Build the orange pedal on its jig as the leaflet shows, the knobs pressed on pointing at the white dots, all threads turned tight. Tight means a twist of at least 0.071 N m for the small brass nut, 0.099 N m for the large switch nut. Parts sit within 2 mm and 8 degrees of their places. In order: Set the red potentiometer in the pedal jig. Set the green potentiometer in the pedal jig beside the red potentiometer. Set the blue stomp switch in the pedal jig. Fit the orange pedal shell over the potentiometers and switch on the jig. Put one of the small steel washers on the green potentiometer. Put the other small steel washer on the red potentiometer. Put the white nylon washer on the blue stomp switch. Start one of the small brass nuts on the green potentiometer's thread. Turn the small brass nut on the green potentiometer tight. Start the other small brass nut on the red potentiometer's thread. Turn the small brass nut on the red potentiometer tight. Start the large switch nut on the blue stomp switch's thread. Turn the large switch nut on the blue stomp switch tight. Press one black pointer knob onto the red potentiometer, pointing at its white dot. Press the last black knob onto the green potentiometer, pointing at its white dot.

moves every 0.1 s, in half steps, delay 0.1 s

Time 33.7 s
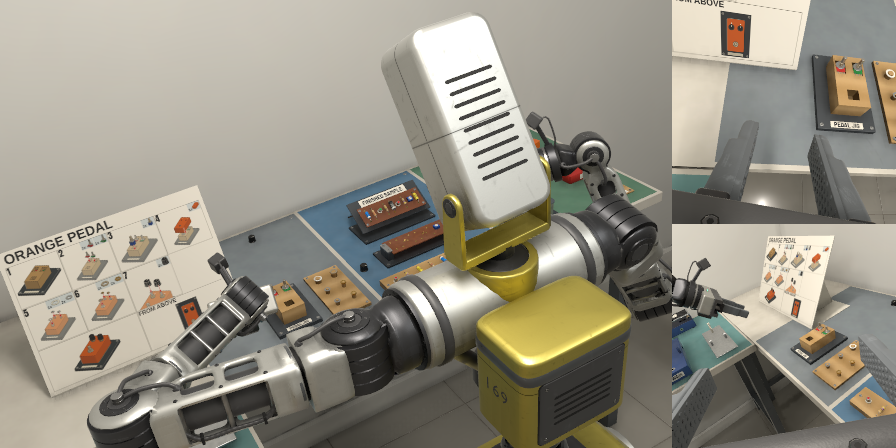C532 R534670538403523505506503600110e610722513 L425707511476567570595500533040e411664406

B500500462
B500500457
R502500499 B500500451
B500500446
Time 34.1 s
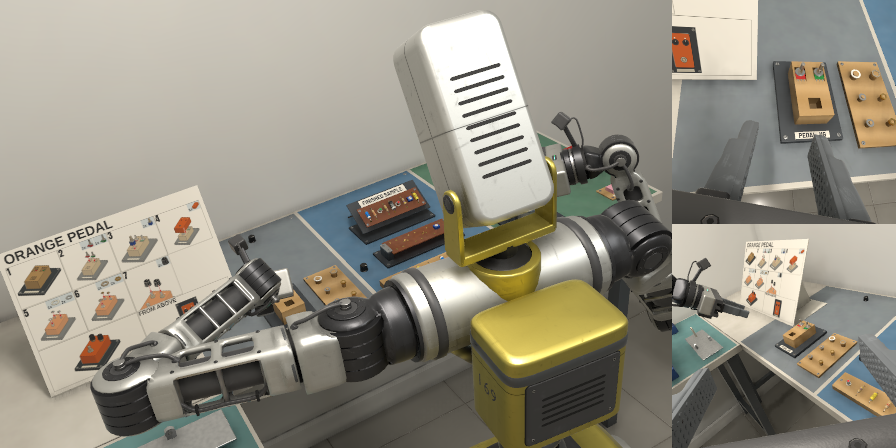C532 R546670538404523518519503598110e618722504 L435707526485567572598500520040e408664421

B500500441
L501500502 B500500436
B500500432
B500500429
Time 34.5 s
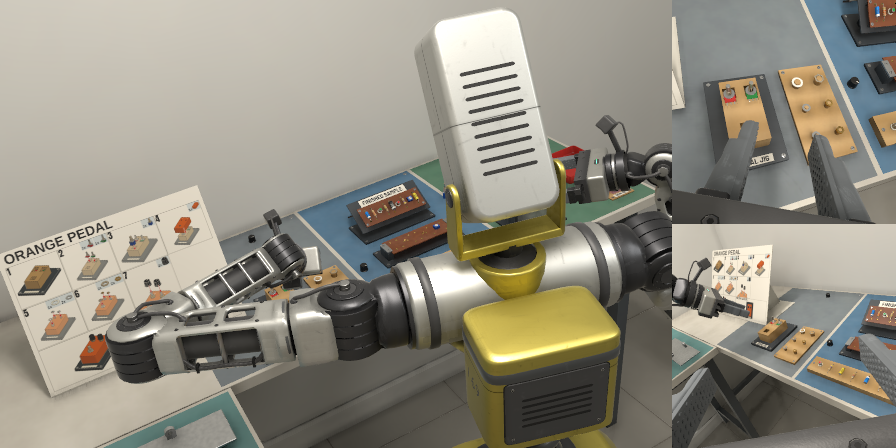C532 R561670535408523533534503594110e627722489 L449707541497567574600500504040e406664445

B500500426
B500500422
B500500420
R502500499 B500500418
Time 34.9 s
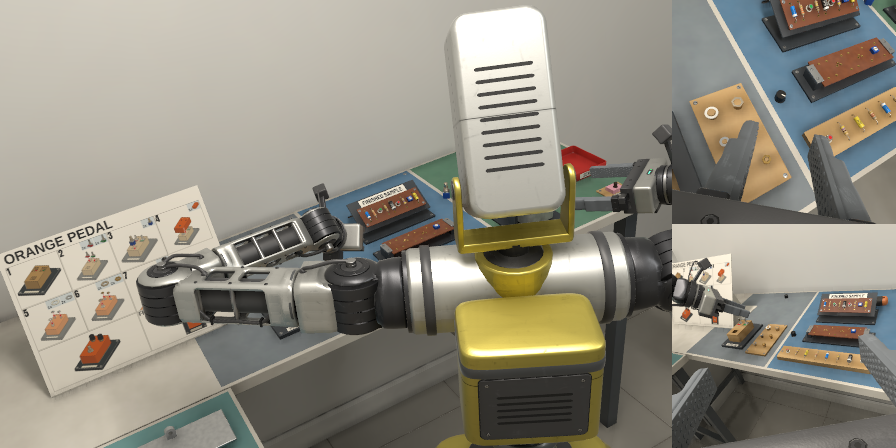C532 R584670526420523555557503582110e635722467 L477707560516568572598500478040e409664474

B500500417
L502498499 B500500416
B500500416
B500500416
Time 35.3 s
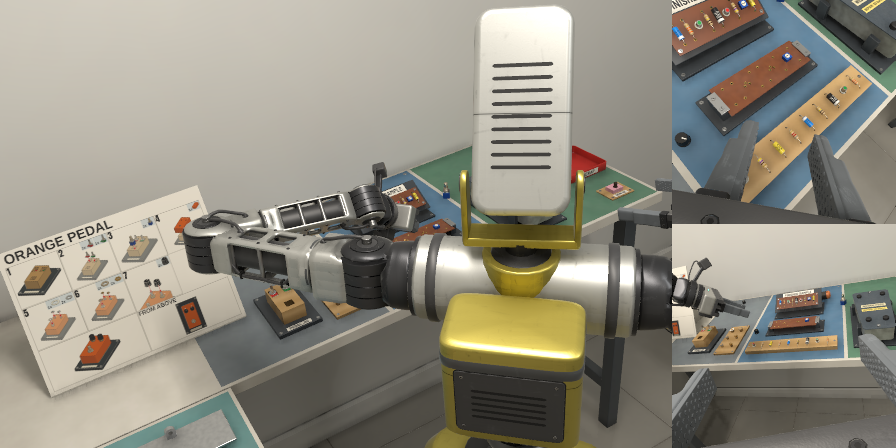C532 R604670511436523574576503565110e638722442 L509707572534568566589500454040e421664506

B500500417
B500500418
B500500420
B500500422
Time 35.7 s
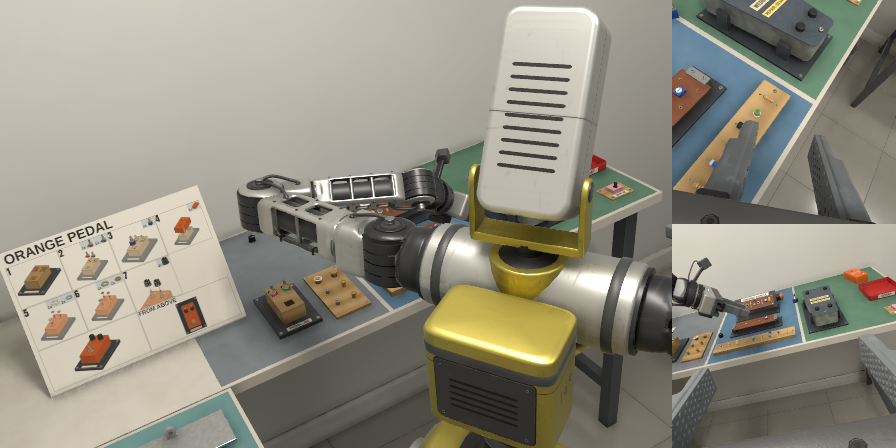C532 R619670492457523587590503544110e635722416 L542707574549568555575500433040e441664533

B500500424
B500500427
R501500502 B500500431
L498500501 B500500436
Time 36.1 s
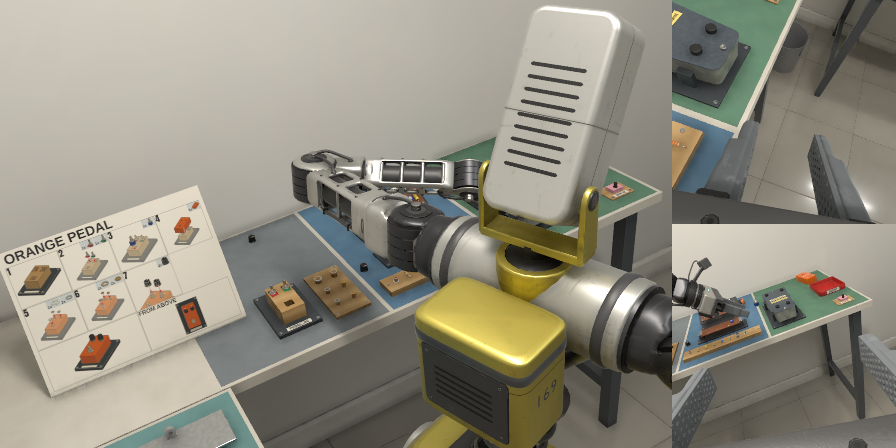C532 R628670472478523595598503522110e626722394 L572707570560568543557500418040e465664553

B500500440
B500500444
B500500449
R498500501 B500500455
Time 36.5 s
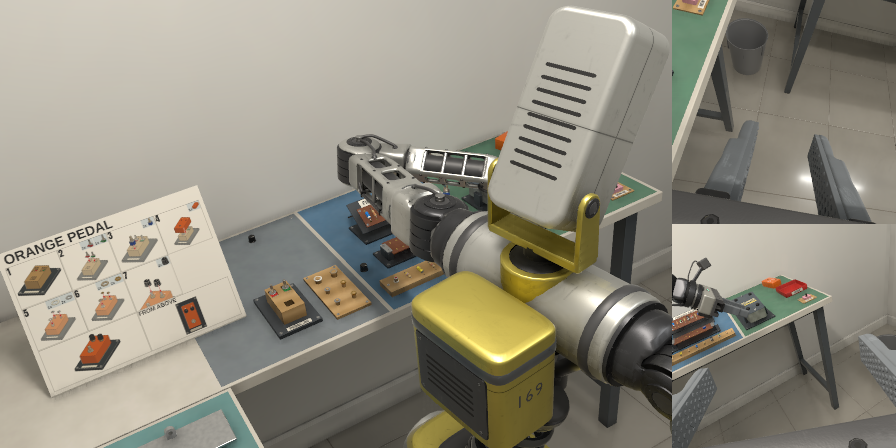C532 R632670456495523597600503504110e615722379 L594707562567568531542500409040e486664564

B500500461
L498500501 B500500467
B500500473
B500500479
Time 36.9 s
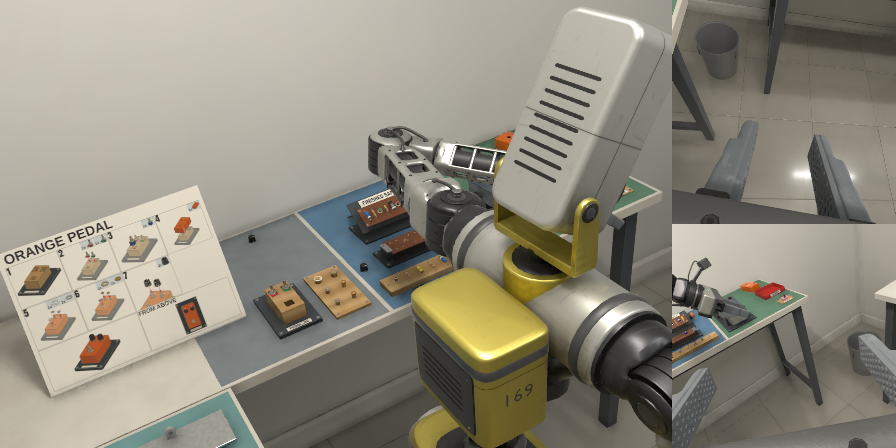C532 R632670446505523597600503494110e607722369 L606707555570567524532500405040e501664570

B500500486
R501500502 L498500501 B500500493
B501500499
B503500506
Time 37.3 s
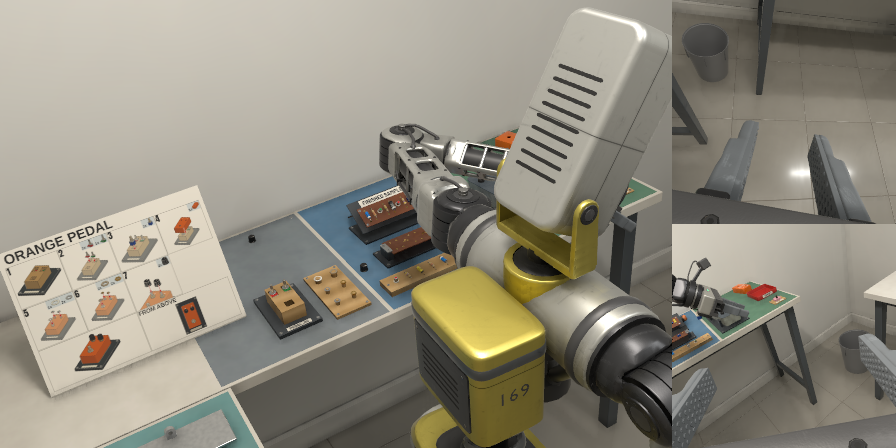C532 R632670442510523597599503489110e603722366 L611707552571567521528500404040e507664571

B506500514
B510500522
R499500503 B514500529
L498502501 B518501536
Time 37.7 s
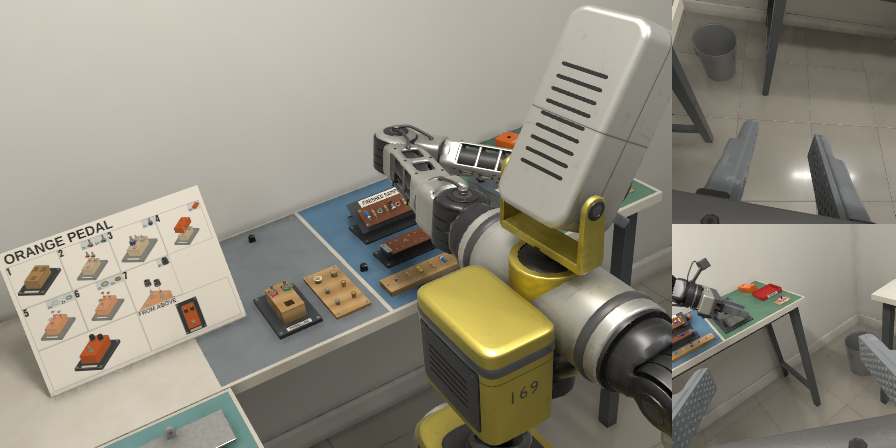C532 R634670446506523597600503493110e608722370 L609707556570567523531500405040e504664571

B521501542
B524501549
B527501555
B530502561
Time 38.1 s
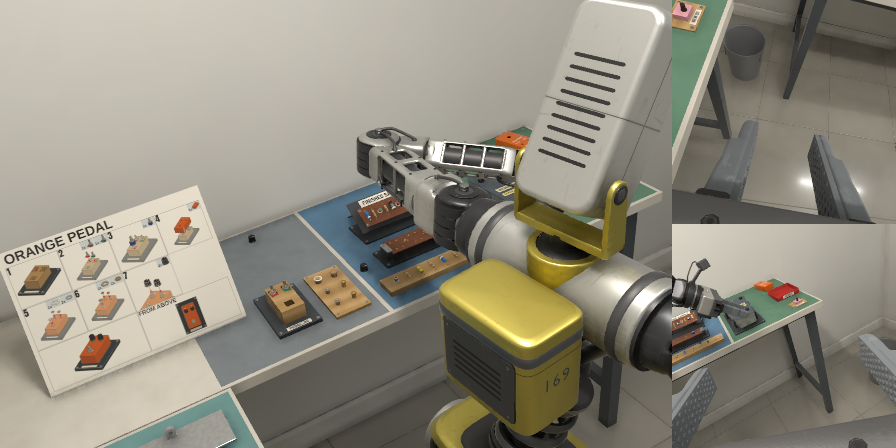C532 R642670466492523597600503508110e625722384 L600707570566567533545500411040e496664570

L501500502500498500500 B532502566
B534502570
L500500500 B536502574
L498500501 B537503577
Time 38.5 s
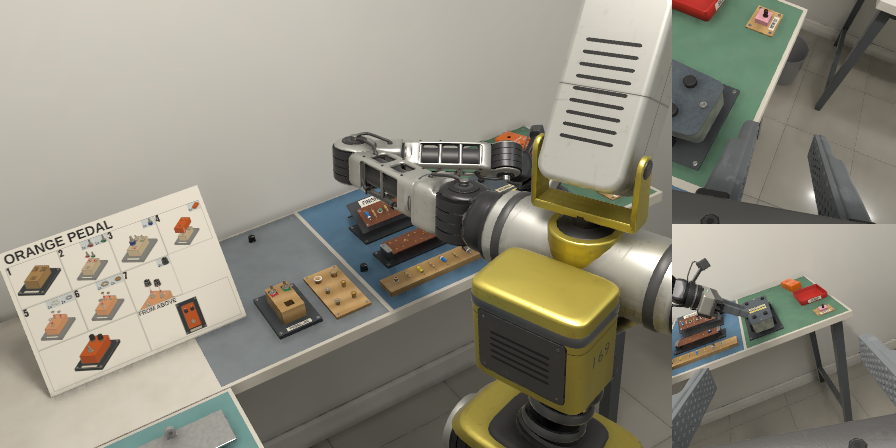C532 R648670494472523593596503528110e647722409 L586707588557567547563500422040e484664566

R499500503 B538503580
B539503581
B540503582
B540503583
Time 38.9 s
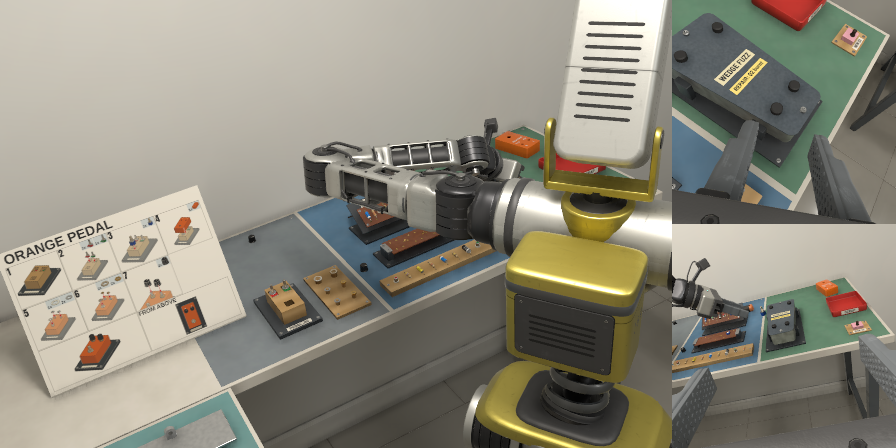C532 R646670528450523584586503551110e667722446 L563707604544567559580500440040e470664558

B540503583
B540503581
B539503579
B537503577
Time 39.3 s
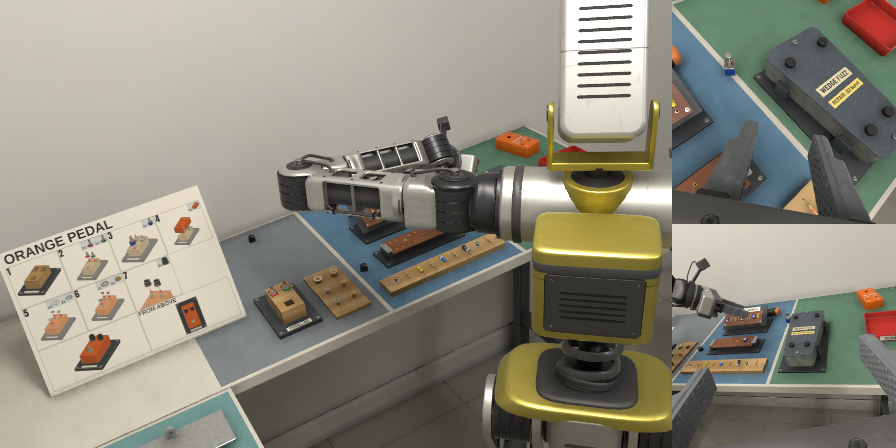C532 R637670562431523569571503571110e677722487 L537707615528567568592500462040e459664547

B535503574
B534502570
B532502565
B529501560
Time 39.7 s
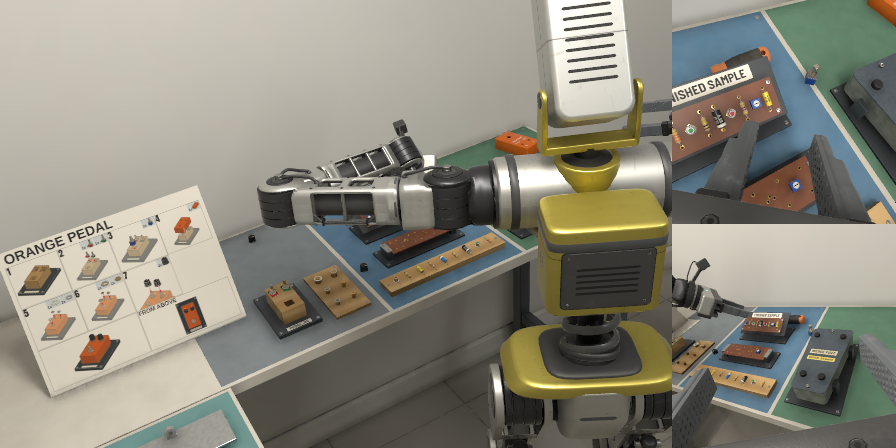C532 R621670589417523552553503584110e677722526 L513707618512567573599500483040e451664534

B526501555
R501500497 B524501549
L502500499 B521501543
B517501536
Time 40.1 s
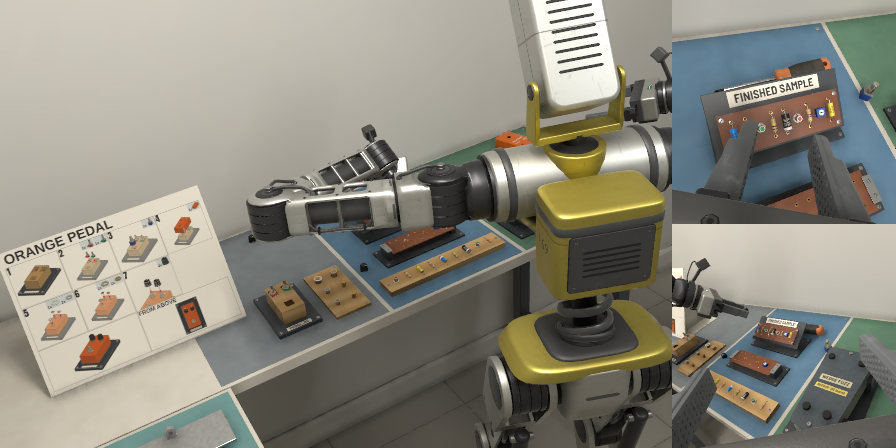C532 R606670606410523538539503592110e671722554 L495707618500567574600500499040e447664524

R502500499 B514500529
L500500500 B510500521
L501500502 B507500514
R502500499 L503500501
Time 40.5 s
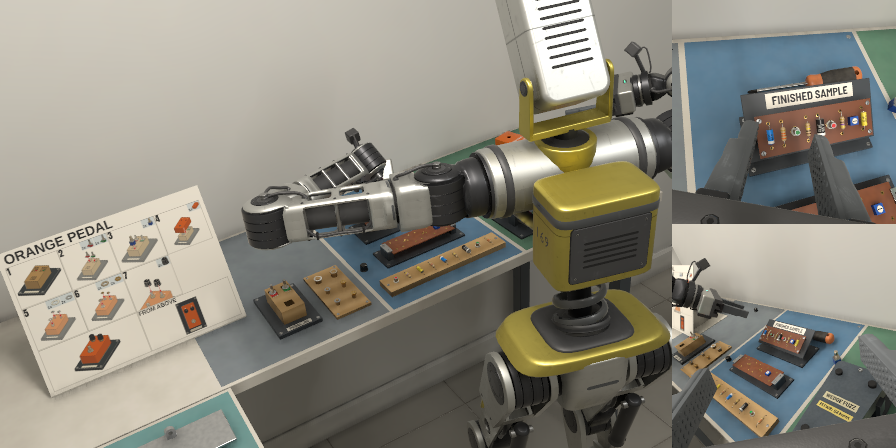C532 R598670614407523530532503595110e666722569 L486707616494567574600500507040e445664519

hold
L500498500500502500500
hold
L498500501
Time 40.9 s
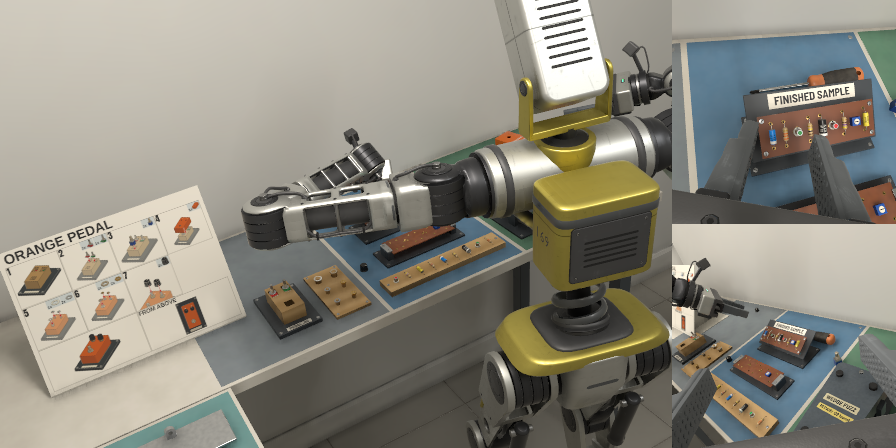C532 R598670614407523530531503595110e665722570 L485707616494567574600500507040e445664518

hold
hold
hold
L519504514496508500500
L539506532490518499500
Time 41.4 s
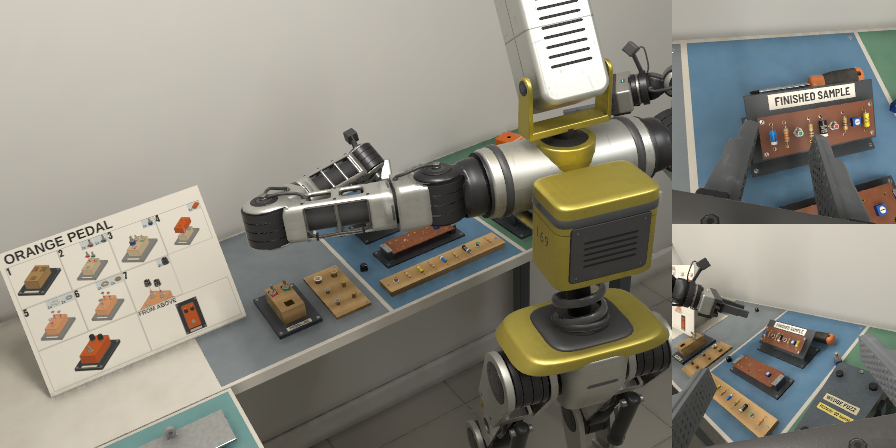C532 R598670614407523530531503595110e665722570 L486707616495568573600500506040e445664518

L557510549484528501500
L569512560482536502500
L583514570478540502500
L592516577474544504500e537492633
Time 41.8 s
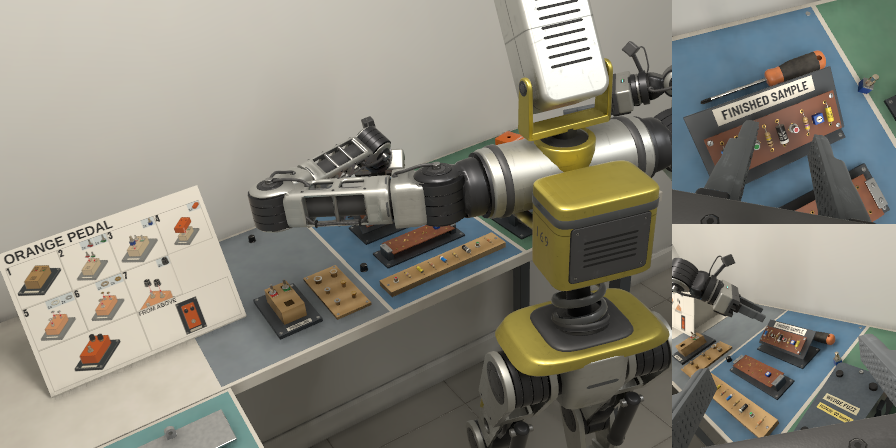C532 R598670614407523530531503595110e665722570 L499710628510576564599500484040e446665534

L594516577477546508500
L592514577478546510500
L586514571479544511500
L578514566481542512500
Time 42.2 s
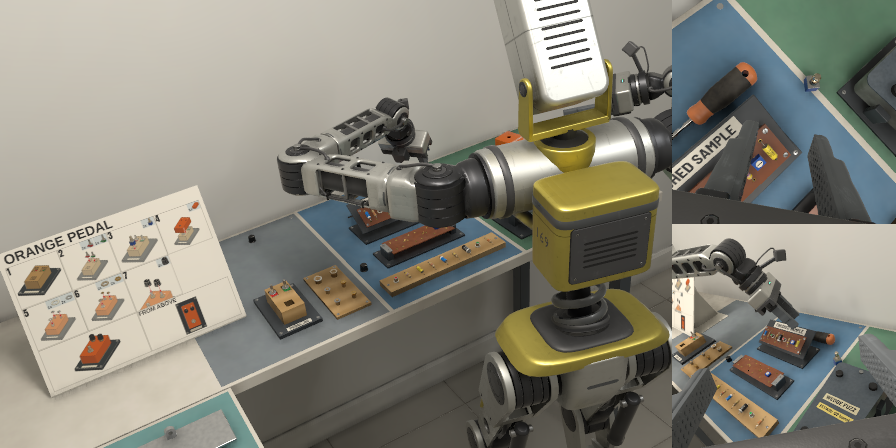C532 R598670614407523530531503595110e666722571 L519713645524587542587500451040e458664563

L568512558486536511500
L556512550489530509500
L539518535493522507500
L523524521496512505500
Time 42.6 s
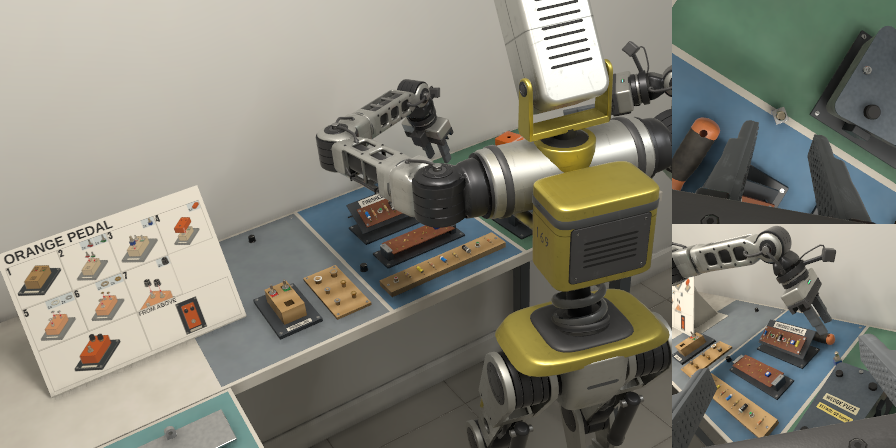C532 R598670614407523530531503595110e666722571 L534716657526593526572499430040e476664582

L509526511499506503500
L502524503
L498514501
L500506500500498500500
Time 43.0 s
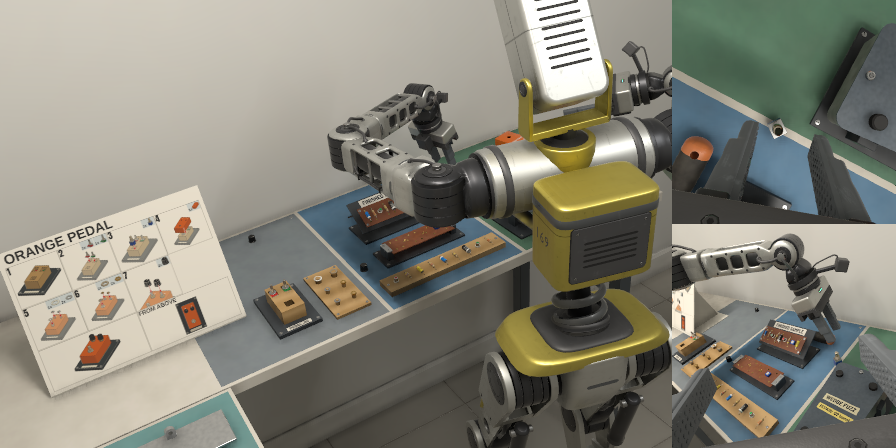C532 R598670614407523530531503595110e666722571 L536721658525594523569500427040e482666586

L500500500
hold
hold
L498510501502490499497
L499520503505482497500
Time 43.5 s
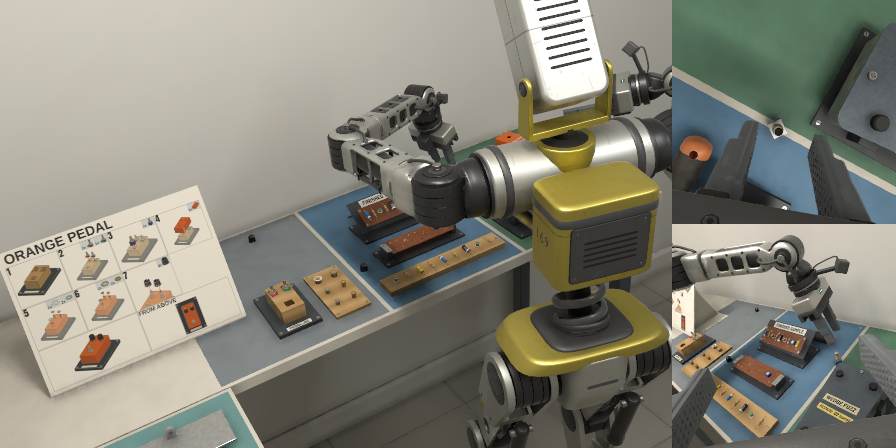C532 R598670614407523530531503595110e666722570 L536722658525594524569500428040e482667586

L501526502506476494497
L501526502506472494494
L499526503507472496500
L499524503507474496500
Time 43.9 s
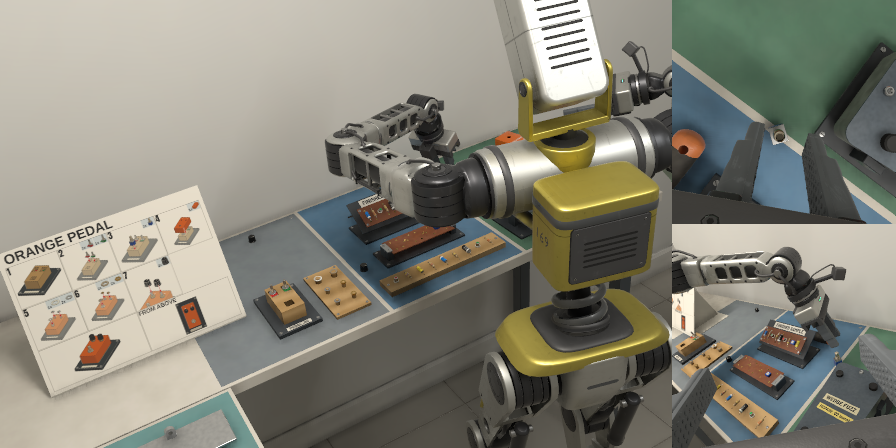C532 R598670614407523530531503595110e666722570 L536727659523592531581500441031e480669584

L499522503505478497500
L499522503503482498496
L500524500503490498500
L500528500
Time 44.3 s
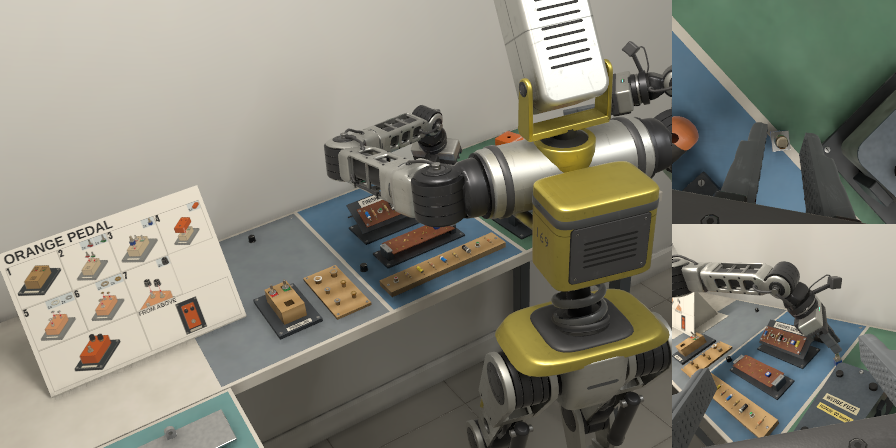C532 R598670614407523530531503595110e666722570 L535732660519590539590500456027e479671584

L500528500
L500524500500500500497
L500518500
L500512500
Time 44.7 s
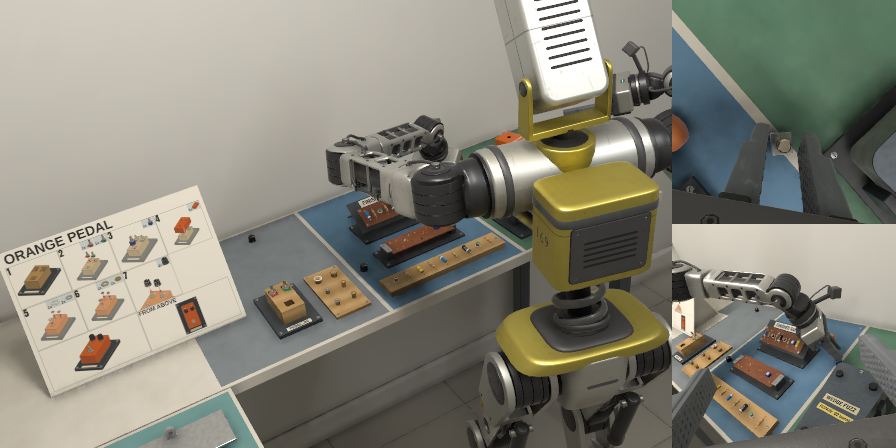C532 R598670614407523530531503595110e666722570 L535738660519590540590500457024e479674583

L500508500
hold
hold
hold
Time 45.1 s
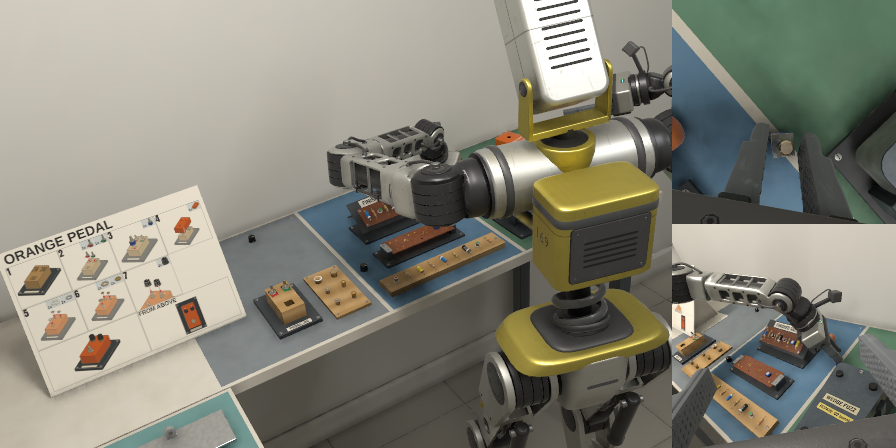C532 R598670614407523530531503595110e666722571 L535739660519590540590500457024e480675583

L500500500500500500476
hold
hold
hold
hold
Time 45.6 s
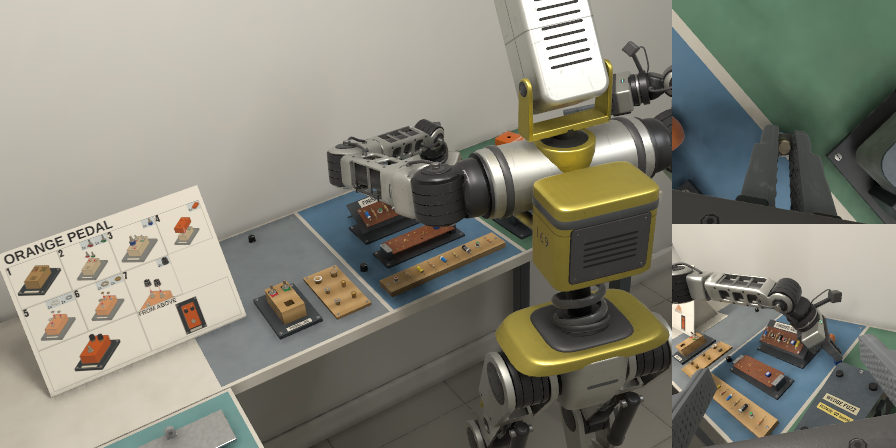C532 R598670614407523530531503595110e666722570 L536739660519590540590500457011e480675583

hold
L500478500
L499454498e494470502
L496432498
L487422491
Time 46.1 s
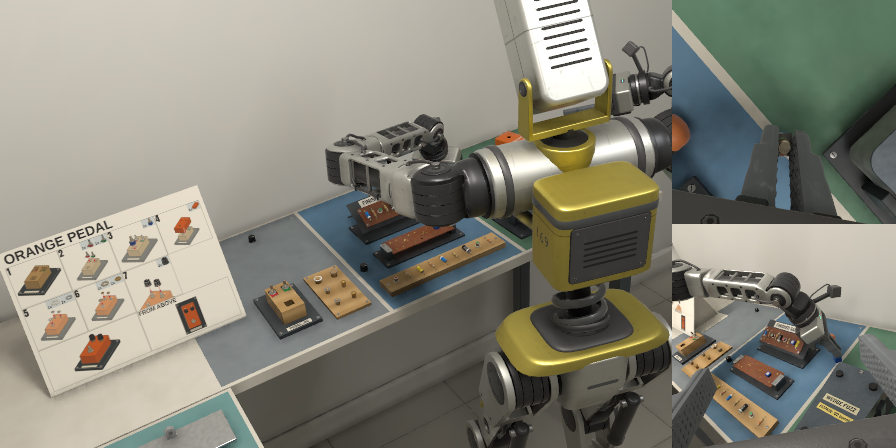C532 R598670614407523530531503595110e666722570 L535735660519590540590500457011e479672583

L466420477498498501500
L439426461
L419448447500498500500
L409470439500498500500
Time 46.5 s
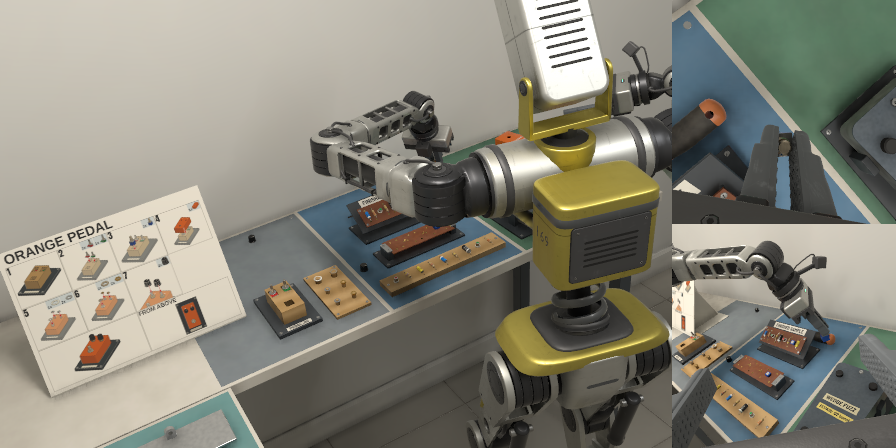C532 R598670614407523530531503595110e665722570 L528718655518590540591500458011e471664578

L405484437500496500500
L406486439
L413486442500498500500
L421488446498498501500
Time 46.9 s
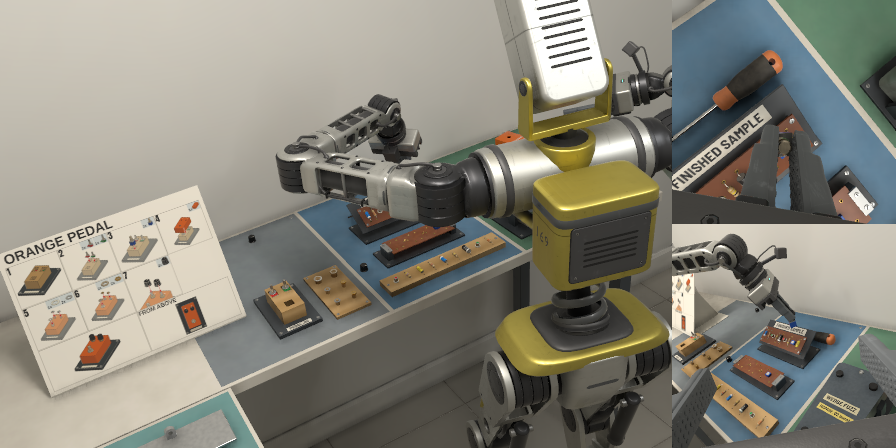C532 R598670614407523530531503595110e665722570 L510713643517590541592500460011e456662560

L430490454498498501500e473490432
L439492461
L451492467499498498500
L459494474
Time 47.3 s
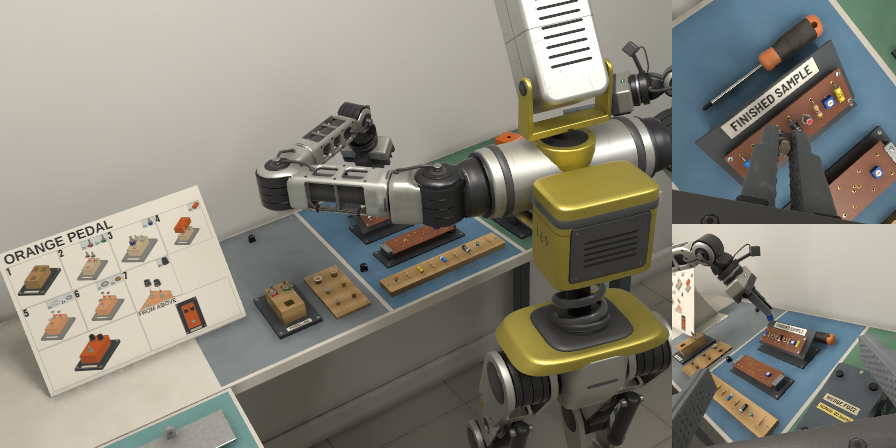C532 R598670614407523530531503595110e665722570 L492710631517590541592501461011e449661545

L470496479500498500500
L479498485
L488498493
hold
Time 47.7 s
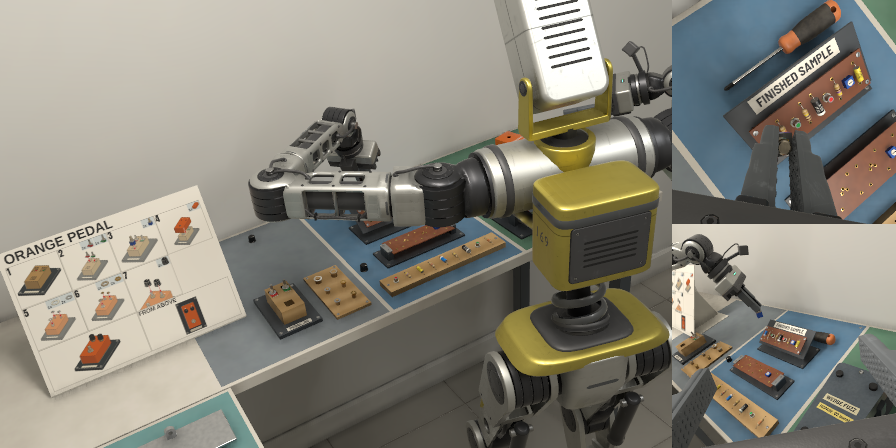C532 R598670614407523530531503595110e665722570 L485709626517590541593500462011e447661537

hold
hold
B500500503
B500500513
B500500528
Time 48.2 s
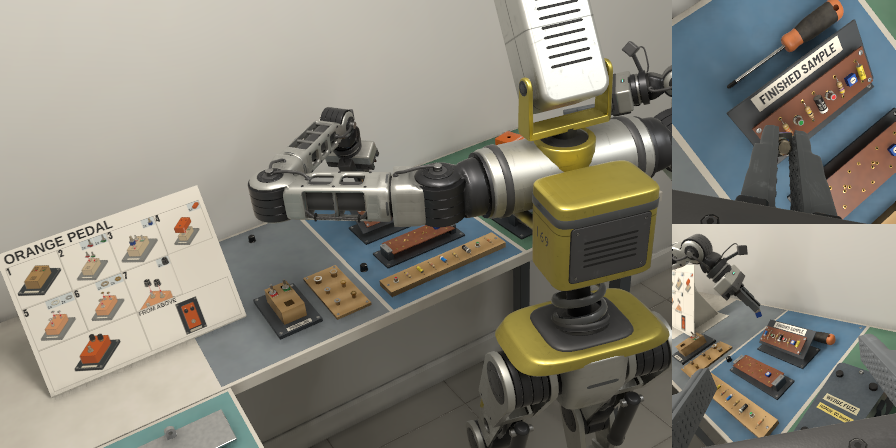C532 R598670614407523529531503595110e665722570 L484709625517590541593500463011e447661537

L497500499 B500500543
R497500499 L496500498 B500500554
B500500563
B500500569
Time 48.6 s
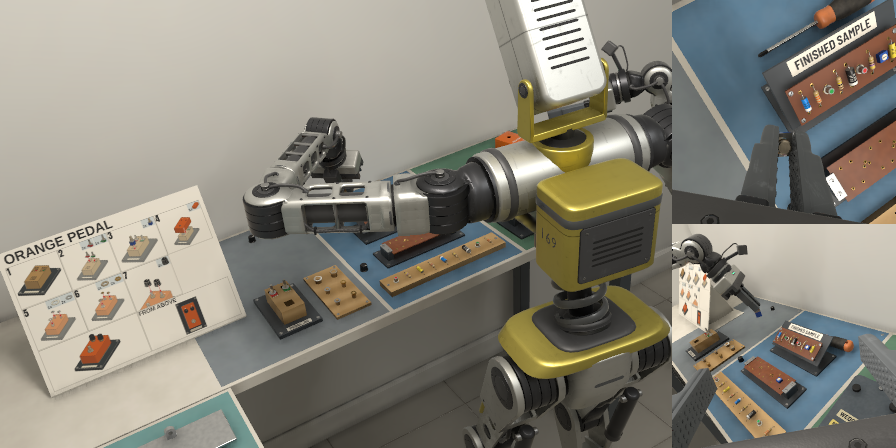C532 R586670616404523518519503598110e659722581 L472709614511590543597500474011e446661521

B500500572
B500500572
R500500500 B500500568
B500500561
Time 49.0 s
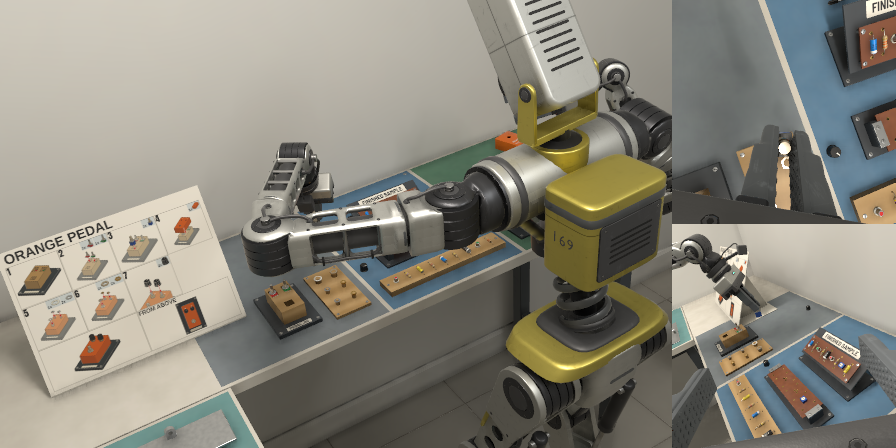C532 R565670616403523497498503600110e644722597 L455709589502590544600500495011e449661493

B500500551
B500500539
B500500526
L501500502 B500500511
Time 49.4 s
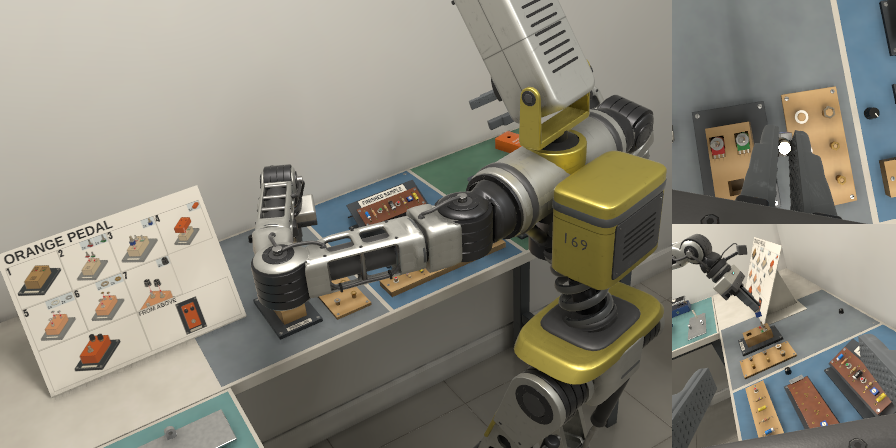C532 R550670613404523482482503598110e631722607 L446709568495590544599500511011e455661472

R503500501 L502500503
hold
hold
R500500500
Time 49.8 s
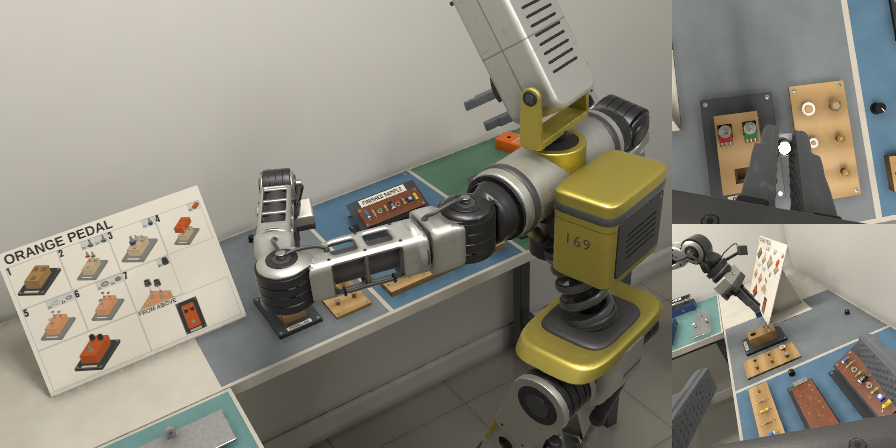C532 R549670612405523480480503598110e630722608 L445709566494590544599500513011e456661471

hold
hold
L494506483500498500500
L484514463500496500500
L479518449500494500500
